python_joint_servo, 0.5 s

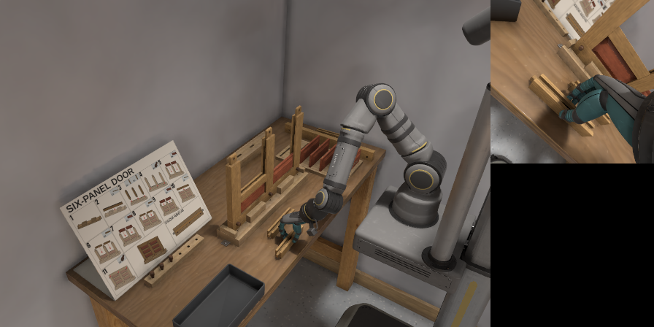R joints -5 36 50 130 -103 50 130, 352 259 30, 0 0 -100, 100 5 0, 18, tips 13 23 105, 18 53 106, 5 53 105. Torso joints 589. Base. Camera -109 1132 979, 49 -67 -56, -81 -59 0
arm.servo_j([-0.080, 0.637, 0.865, 2.268, -1.803, 0.868, 2.271])
arm.gripper.move(0.018)
arm.move_thumb(0.013, 0.023, 0.105)
arm.move_index(0.018, 0.053, 0.106)
arm.move_middle(0.005, 0.053, 0.105)
torso.move(0.589)
base.move(0.000, 0.000, 0.000)

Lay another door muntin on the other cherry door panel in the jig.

arm.servo_j([0.009, 0.464, 0.975, 2.280, -1.588, 0.806, 2.104])
arm.gripper.move(0.003)
arm.move_thumb(0.014, 0.034, 0.103)
arm.move_index(0.018, 0.046, 0.104)
arm.move_middle(0.005, 0.049, 0.104)
